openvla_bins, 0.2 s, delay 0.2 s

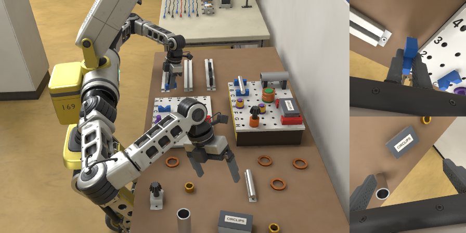R 118 161 1010, 36 83 43, 76 1 -66, 110. L -19 -145 1683, -13 83 55, 35 56 -75, 15. Base. Camera 976, -6 -79 -61

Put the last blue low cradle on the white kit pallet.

128 128 128 128 128 128 255 124 136 122 128 142 139 0 128 128 128
